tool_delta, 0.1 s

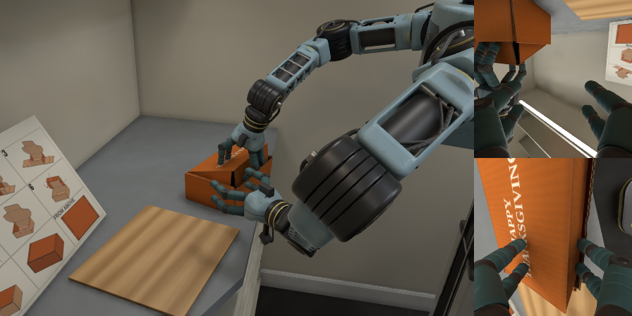R 18 496 942, -27 95 16, 82 32 -47, 64, tips 19 -42 131, 19 37 131, -19 38 131, -19 -43 131. L 6 448 759, -63 2 78, -78 1 -63, 81, tips 19 48 131, 19 -49 131, -19 -49 131, -19 49 131. Base. Camera 1463, 1 45 89, 100 -3 0

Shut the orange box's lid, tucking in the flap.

R500511514484499500509t500501500i500512500m500508500r500501500 L500500500500500500501t500500500i500500500m500500500r500500500 B500500500
